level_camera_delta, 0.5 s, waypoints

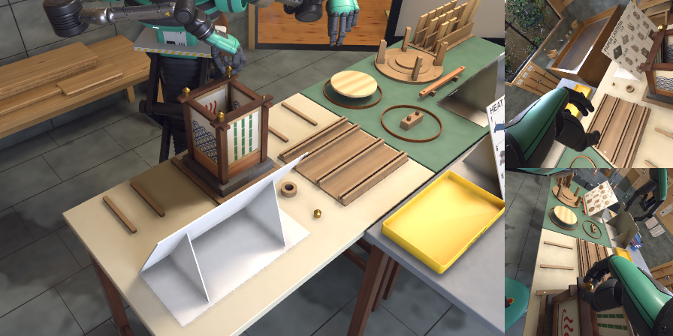R -71 690 1181, -1 100 1, 98 1 19, 10, tips 18 40 123, 22 65 124, 4 64 122, -10 40 66, -22 39 59. L 228 599 1205, 0 100 0, -11 0 99, 36, tips 15 -21 124, 24 -72 125, 6 -72 126, -10 -40 66, -21 -39 60. Base. Camera 980, 0 67 74, 100 -1 0

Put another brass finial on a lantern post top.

R500507500500500500490t500518493i499491497m500492497r500500500l500500500 L500500500500500500501t500500500r500500500l500500500 B500500500
